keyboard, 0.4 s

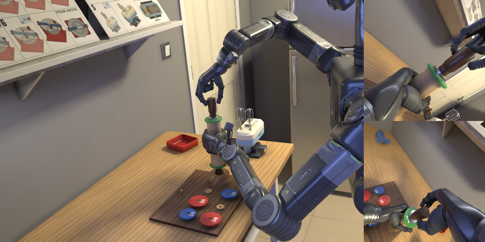R 58 404 1251, 1 100 0, -100 1 8, 30, tips 14 24 124, 24 69 125, 6 69 125, -10 42 61, -22 40 55. L 68 535 1287, 31 0 95, 95 0 -31, 5, tips 15 -31 122, 20 -57 123, 5 -45 119, -12 -53 120, -28 -81 110. Base. Camera 751, -4 35 94, 99 12 0

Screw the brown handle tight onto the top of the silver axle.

R> r1 q39 x1 index -1 0 0 ring 0 -1 5 little 1 -2 4 L> x5 ring 0 1 0
